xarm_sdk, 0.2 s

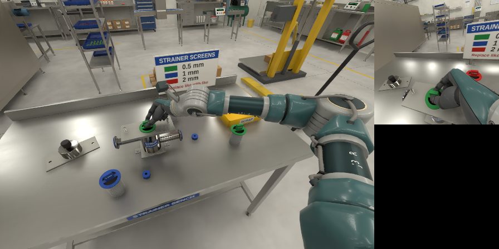R 575 -22 144, 1 70 -71, 100 -1 0, 0, tips 15 36 125, 16 58 126, 7 44 75, -10 40 66, -22 39 60. Base. Camera 133 -30 517, 70 -23 -68, -31 -95 0
arm.set_servo_cartesian([575.1, -22.1, 143.7, -180.0, -44.4, 89.3])
arm.set_gripper_position(0)
arm.move_thumb(15.1, 36.2, 125.3)
arm.move_index(15.7, 57.9, 126.3)
arm.move_middle(6.7, 43.8, 74.7)
arm.move_ring(-9.8, 40.0, 66.0)
arm.move_little(-21.5, 39.0, 59.6)
base.move(0.0, 0.0, 0.0)

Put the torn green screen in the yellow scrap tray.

arm.set_servo_cartesian([575.7, -21.9, 143.1, -179.9, -44.3, 89.3])
arm.set_gripper_position(4)
arm.move_thumb(16.1, 48.3, 120.6)
arm.move_index(17.7, 46.3, 121.2)
arm.move_middle(6.7, 43.8, 72.2)
arm.move_ring(-9.8, 40.0, 63.6)
arm.move_little(-20.5, 39.0, 56.6)
base.move(0.1, 0.0, 0.0)
